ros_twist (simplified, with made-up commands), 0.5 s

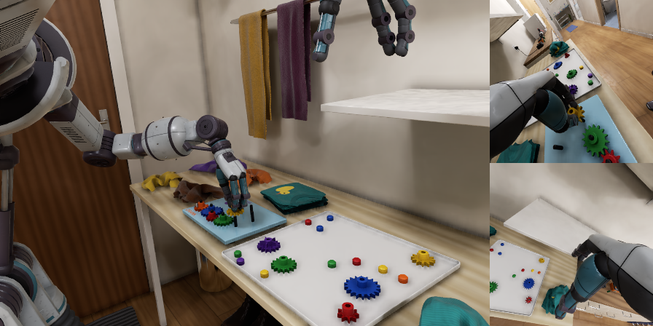R 565 -352 525, 0 0 -100, 100 0 0, 119, tips 21 -14 152, 30 130 154, 6 130 155. L 507 161 100, 1 -2 -100, -23 97 -2, 12, tips 22 -42 152, 33 -75 154, 9 -74 154. Camera 165 -845 518, 35 90 -26, 92 -38 -8

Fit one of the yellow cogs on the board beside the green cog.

right_twist: {linear: {x: 0.000, y: 0.000, z: 0.000}, angular: {x: 0.00, y: 0.00, z: 0.00}}
right_gripper: {position: 0.119}
right_thumb: {thumb_x: 0.000, thumb_y: 0.000, thumb_z: 0.000}
right_index: {index_x: 0.000, index_y: 0.000, index_z: 0.000}
right_middle: {middle_x: 0.000, middle_y: 0.000, middle_z: 0.000}
left_twist: {linear: {x: -0.005, y: 0.003, z: -0.002}, angular: {x: 0.00, y: 0.00, z: -0.01}}
left_gripper: {position: 0.000}
left_thumb: {thumb_x: 0.000, thumb_y: 0.000, thumb_z: 0.000}
left_index: {index_x: 0.000, index_y: 0.000, index_z: 0.000}
left_middle: {middle_x: 0.000, middle_y: 0.000, middle_z: 0.000}
